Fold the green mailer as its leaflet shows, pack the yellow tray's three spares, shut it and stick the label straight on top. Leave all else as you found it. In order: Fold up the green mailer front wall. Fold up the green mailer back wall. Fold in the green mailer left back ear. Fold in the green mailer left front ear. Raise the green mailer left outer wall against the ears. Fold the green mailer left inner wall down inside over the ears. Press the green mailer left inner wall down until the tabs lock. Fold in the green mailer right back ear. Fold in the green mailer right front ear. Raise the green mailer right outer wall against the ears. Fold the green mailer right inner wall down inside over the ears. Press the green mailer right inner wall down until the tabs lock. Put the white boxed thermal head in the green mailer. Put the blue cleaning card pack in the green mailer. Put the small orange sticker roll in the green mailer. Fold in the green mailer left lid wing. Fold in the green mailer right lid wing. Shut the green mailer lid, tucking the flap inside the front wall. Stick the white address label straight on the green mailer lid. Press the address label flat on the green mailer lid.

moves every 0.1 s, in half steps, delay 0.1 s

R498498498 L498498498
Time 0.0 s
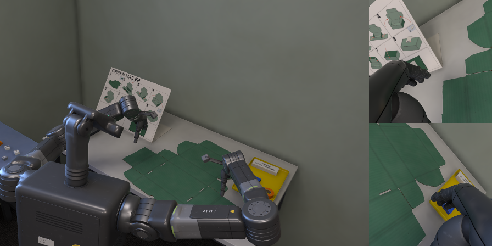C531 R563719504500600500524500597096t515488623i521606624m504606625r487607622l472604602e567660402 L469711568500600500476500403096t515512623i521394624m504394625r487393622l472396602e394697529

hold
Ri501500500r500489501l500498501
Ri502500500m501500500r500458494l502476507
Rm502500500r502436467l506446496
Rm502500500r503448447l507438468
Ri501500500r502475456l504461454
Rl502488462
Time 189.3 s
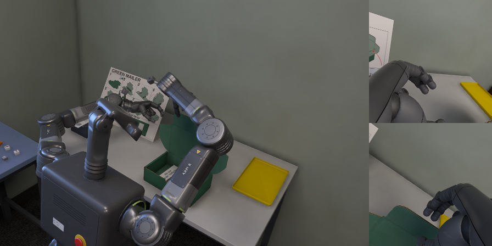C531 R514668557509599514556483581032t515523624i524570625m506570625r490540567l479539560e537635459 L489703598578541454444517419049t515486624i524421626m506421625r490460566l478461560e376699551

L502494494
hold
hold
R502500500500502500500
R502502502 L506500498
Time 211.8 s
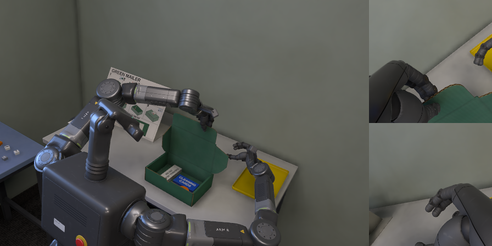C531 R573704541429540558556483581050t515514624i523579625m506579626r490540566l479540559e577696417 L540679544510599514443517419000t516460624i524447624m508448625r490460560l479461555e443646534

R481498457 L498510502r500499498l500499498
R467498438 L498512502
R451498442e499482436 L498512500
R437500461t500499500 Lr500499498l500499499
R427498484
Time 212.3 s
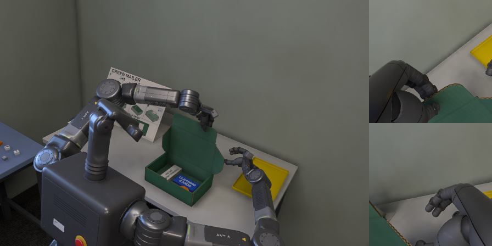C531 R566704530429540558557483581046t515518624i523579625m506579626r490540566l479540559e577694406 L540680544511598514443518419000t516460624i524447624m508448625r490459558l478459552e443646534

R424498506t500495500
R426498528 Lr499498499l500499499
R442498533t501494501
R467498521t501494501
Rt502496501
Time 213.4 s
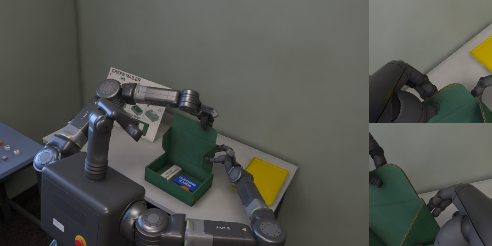C531 R550705533429540558556483581052t515511625i523578626m506578626r490540566l479540559e578685408 L540680544511598514443518419000t516459623i524447624m508448625r490457556l478458551e443646534

R485498511t500505500i500494500m500494500
R487498511t500505500i500493500m500494500 Lt504473487m497517491
R487498513t501505500m500494500
R489498513t501500500i500493500m500494500
R491498513i500493500m500494500
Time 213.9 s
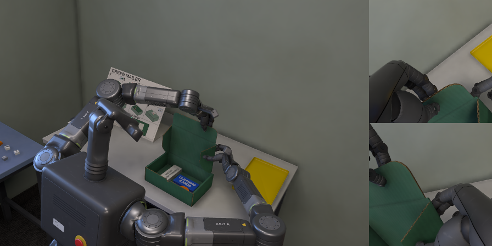C531 R547705536429540558556483581038t514516625i523569626m506568626r490540566l479540559e578683411 L540680544511598514443518420000t515459623i524447624m505448625r490457556l478458551e443646534

R491498511i500493500m500494500 L496512500m500516491
R491500511i500499500m500494500
R493500511i500501499m500494500
R495500508m500494500
R495500508t501509499i500494499m500497499
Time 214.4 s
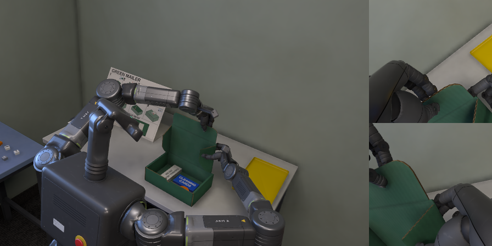C531 R546705538429540558556483581033t514514625i523565626m506560626r490540566l479540559e578681414 L540680544511598514443518420000t515459623i524447624m505448625r490457556l478458551e443646534

Rt501512499i500492499m500499498r500500498l500500499
R492502505t501512499m500499498r500500497l500500498
Rt500510499i500495499m500496499
R496500502t500509499i499494499m500495499r500501498l500500498
R496500502t499509498i499493498m500494498r500501498l500500498
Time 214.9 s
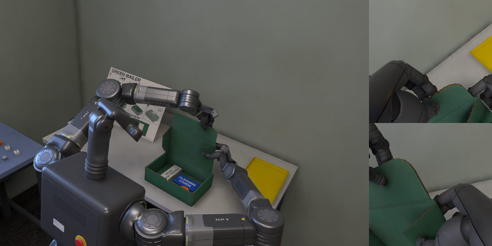C531 R546705539429540558556483581020t515523624i524559625m506557625r490540564l479540558e577681416 L540680544511598514443518420000t515459623i524447624m505448625r490457556l478458551e443646534

Rt500510498i499491498m499493498r500501498
Rt500510498i499491498m499493498
Rt500510498m499493498r500500499l500500499
Rt500510498i498491497m500492498r500500499
Rt500511497i498490496m500492497r500500498l500501499
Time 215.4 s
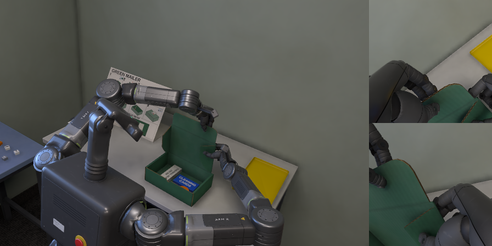C531 R546705540429540558557483581009t515530623i524554625m506553624r490541561l478540556e577681416 L540680544511598514443518420000t515459623i524447624m505448625r490457556l478458551e443646534

Rt501511497i497489496m500491496
Rt501511497i497488496m499490496l501501499
Rt501511497
Rt501513496i498488495r500501499l500500499
Rt501514495m499490495l500500499
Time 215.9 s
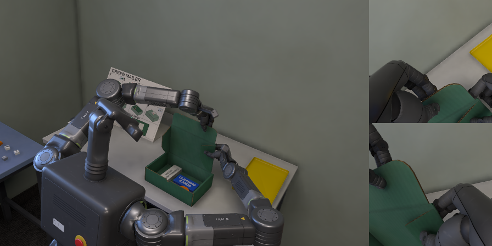C531 R546705540429539558557483581003t515532623i523552625m506550625r490541560l479541554e577681416 L540680544511598514443518420000t515459623i524447624m505448625r490457556l478458551e443646534

Rt501516495i497488495r499501499
Rt501517494m499490494r499500499l500500499
Rt501518494i496487494
Ri496486494m499489494r500500499
Rt502520493i496486493m499488493r500501499l501501499
hold
Rt502522492i496485493r500501499
hold
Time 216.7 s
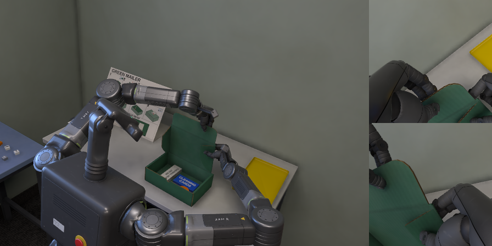C531 R546705540429540558557483581003t515533623i525551625m507549624r490543558l479542552e577681416 L540680544511598514443518420000t515459623i524447624m505448625r490457556l478458551e443646534

Rt502524491i494485493m498488493r500500499l500500499
hold
hold
Rt501512496i497492496m501493496
R494502496t501499500i501499500m502499500l500500501
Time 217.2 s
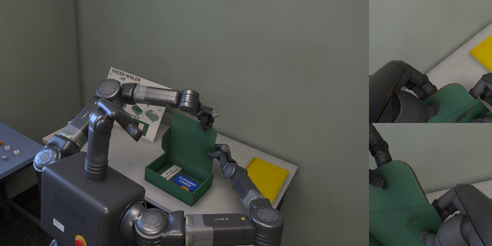C531 R546705540429539558557483581002t514533623i524551625m504549624r490543557l478542551e577681416 L540680544511598514443518420000t515459623i524447624m505448625r490457556l478458551e443646534

R494500494t501498500i502501500m501501500
R496498494t501498500i502501500m501501500
R496498494t500498500i501501499m500501499
R496496494t500498500i501501499m501501499
R496494494t500492500i500511498m500513499r500500503l501499502
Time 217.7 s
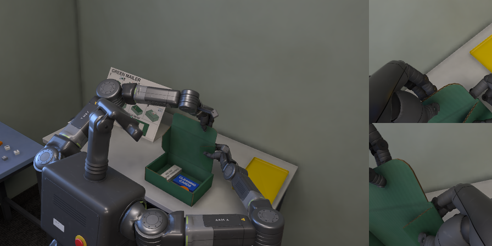C531 R546705539429540558556483581012t516529624i527556626m507554626r490543557l478542552e577681415 L540680544511598514443518420000t515459623i524447624m505448625r490457556l478458551e443646534

R497494492t500486501i498517499m500517499r500499504
R499494492t500479500i496522498m500522498r500499503l501497504
R502496494t500479499i498518499m499517499r500498504 Li496513494
R502498494t500483498i498508500m500509500r500498504l500499503
R503498492i499501501
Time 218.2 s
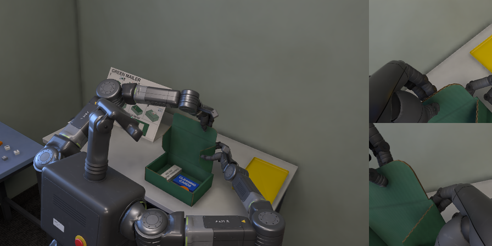C531 R546705537429540558556483581059t515505624i525581624m506579624r490541562l479539556e578681413 L540680544511598514443518420000t515459623i522447624m505448625r490457556l478458551e443646534

R505498490t500496500r500500502l500500502
R505496490t501501501m500499501r500500502
R507496489t500508502l501500502
R513498487t500509501 L496512502500498502500
R521498482t500508501
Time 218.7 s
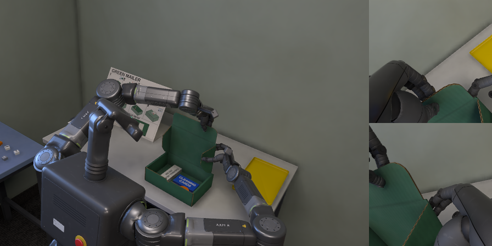C531 R549704534429540558556483581062t515503624i524580625m507579625r490540565l479539559e578683410 L540680544511598514443518420000t515459623i521447624m505448625r490457556l478458551e443646534

R530498478
R552498466
R565498457t500502500e495536456
R548496466t499503500
Rt499504500
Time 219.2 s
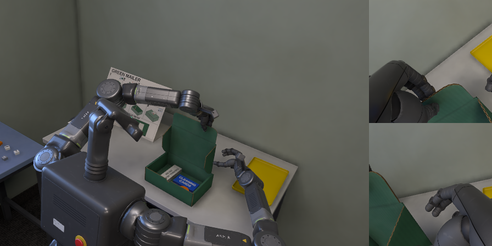C531 R561705527429540558557483581055t516509625i524580625m507579626r490540566l479539559e577692402 L541680544510598515443518420000t514459623i521447624m505448625r490457556l478458551e443646534

Rt500504500 Lt504474487m500517490
Rt500503500
R498498502
R508504497498496494500t500497500i500503501m500504500
R523512490491488483500t500497500
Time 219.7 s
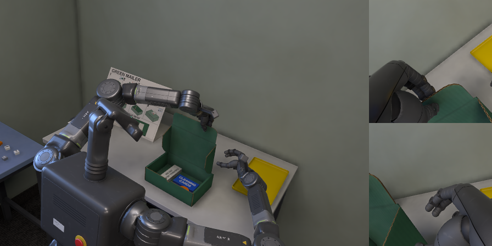C531 R561704526429540558556483581051t515514625i524580625m507579626r490540566l479539559e577692401 L541680544511598515443518420000t514459623i521447624m505448625r490457556l478458551e443646534

R533522485488482475500i500502500
R529530488488480473500
R515538493488480473500
R508542499488480473500
R497552508490480473500
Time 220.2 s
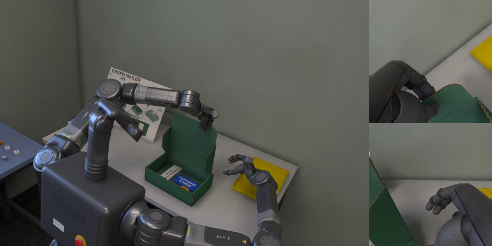C531 R568711523431557544541481589057t515511625i524582625m507583625r490540566l479539559e577694404 L541680544511598515444518420000t514459623i521447624m505448625r490457556l478458551e443646534

R483564519492480471500
R468574531494478470500e500514546
R459580537496478472500e498516554
R455572538498482478500
R456554527499490486500
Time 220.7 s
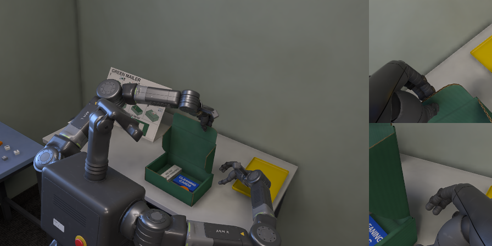C531 R563731528441576527517479596057t515511625i524582625m507583625r490540566l479539559e577697414 L541680544511598515444518420000t514459623i521447624m505448625r490457556l478458551e443646534

R461538517
R467524509
R468518502
R472510496 Lt503474488
R480504496
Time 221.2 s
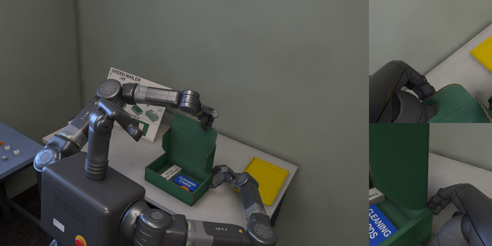C531 R554739531444579525514479597057t515511625i524582625m507583625r490540566l479539559e576700419 L541680544511598515444518420000t514459623i521447624m505448625r490457556l478458551e443646534

R490500497
hold
hold
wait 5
L492510499512500493500
L490510495523500484500
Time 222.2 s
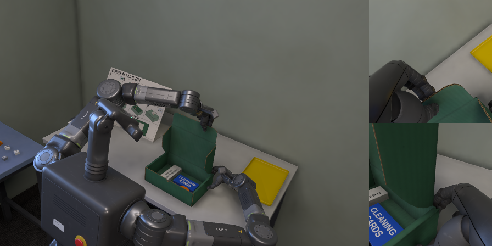C531 R553740531444579525514479597057t515511625i524583625m507583625r490540566l479539559e576700418 L541680544511598515444518419000t514459623i521447624m505448625r490457556l478458551e443646534

R498498500 L487510491531498480500
L487510491531498480500
L487510493531498480500
L487510493531500480500e494494498
L487512493532500477500e500494496
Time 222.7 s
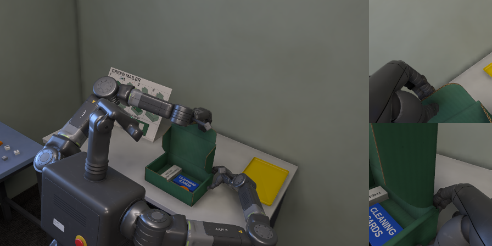C531 R553740531444579525514479597057t515511625i524583625m507583625r490540566l479539559e576700418 L540680542526589537449545427000t514459623i521447625m505447625r490457556l478458551e439644535

L487514493532498477500t502475488i500514494m499518489
L489516493530498478500
L489520493531500480500
L491524491533500479500i497513494m498519488
L491530491533500479500e531514490
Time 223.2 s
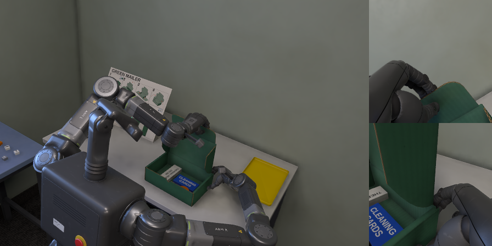C531 R553740531444579525514479597057t515511625i524583625m507583625r490540566l479539559e576700418 L538681541541570558460571442000t515459623i525446625m507447626r490457556l478458551e440643534

L491536489531500480500
L491542489529500482500t501477490m498520488
L491552491523500486500
L494558494515500491500
L496544496508500495500
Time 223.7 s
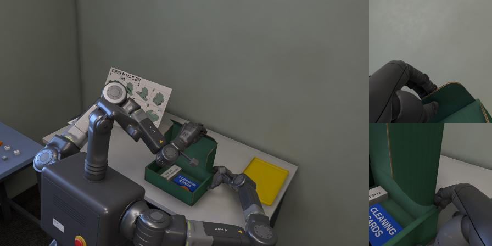C531 R553740531444579525514479597057t515511625i524584625m507583625r490540566l479539559e576700418 L536684539550547572473588461000t515457623i525445625m506446626r490457556l478458551e448648532

R496498500500498498500 Lt502475488i496511495
hold
hold
Ri500498501
L496508500494500504500t501486495i499505498m499510495e498494498
